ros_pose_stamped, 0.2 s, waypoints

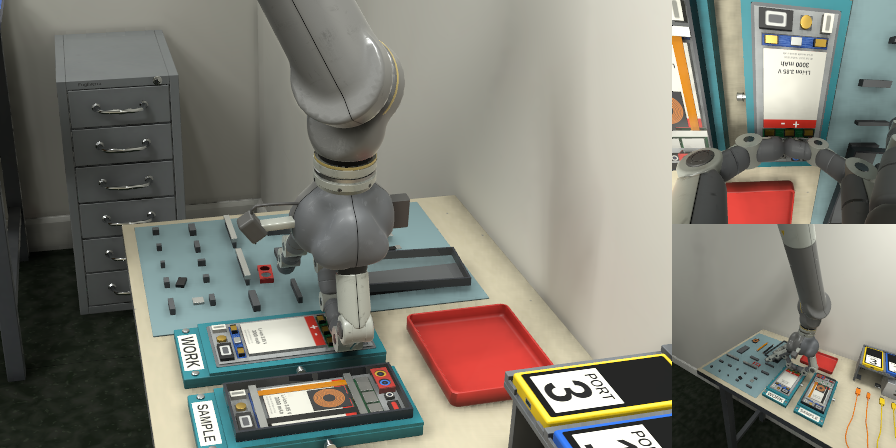R 530 -343 18, 2 8 -100, 19 98 9, 0, tips 0 -12 155, 30 121 160, 0 9 158, -30 121 160. Base. Camera 130 -1182 590, 38 81 -44, 91 -42 1
pose: {position: {x: 0.5303, y: -0.3429, z: 0.0185}, orientation: {x: 0.095, y: 0.995, z: 0.043, w: 0.006}}
gripper: {position: 0.0000}
thumb: {thumb_x: 0.0000, thumb_y: -0.0118, thumb_z: 0.1549}
index: {index_x: 0.0303, index_y: 0.1209, index_z: 0.1604}
middle: {middle_x: 0.0000, middle_y: 0.0088, middle_z: 0.1578}
ring: {ring_x: -0.0303, ring_y: 0.1213, ring_z: 0.1600}
base: {forward: 0.0000, left: 0.0000, turn_left: 0.000}

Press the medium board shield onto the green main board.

pose: {position: {x: 0.5256, y: -0.3361, z: 0.0361}, orientation: {x: 0.095, y: 0.994, z: 0.045, w: 0.004}}
gripper: {position: 0.0113}
thumb: {thumb_x: 0.0000, thumb_y: -0.0184, thumb_z: 0.1579}
index: {index_x: 0.0303, index_y: 0.1249, index_z: 0.1568}
middle: {middle_x: 0.0000, middle_y: 0.0167, middle_z: 0.1603}
ring: {ring_x: -0.0303, ring_y: 0.1248, ring_z: 0.1573}
base: {forward: 0.0007, left: 0.0000, turn_left: 0.000}
